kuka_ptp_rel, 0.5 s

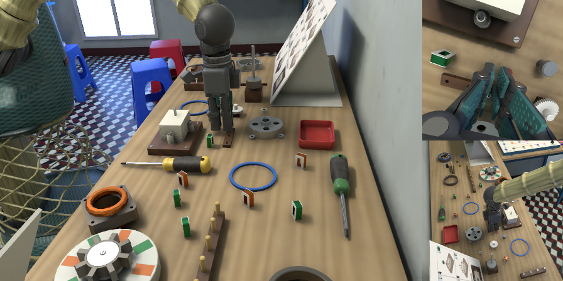R joints 138 5 -40 97 31 -50 -35, 677 -596 28, 0 0 -100, 35 94 0, 8. Torso joints 412. Camera 562 -1341 423, 10 86 -51, 98 -16 -8

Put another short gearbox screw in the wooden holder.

PTP_REL {A1 0.22, A2 -0.10, A3 -0.09, A4 -0.09, A5 -0.14, A6 -0.35, A7 0.11}
GRIP(22.9)
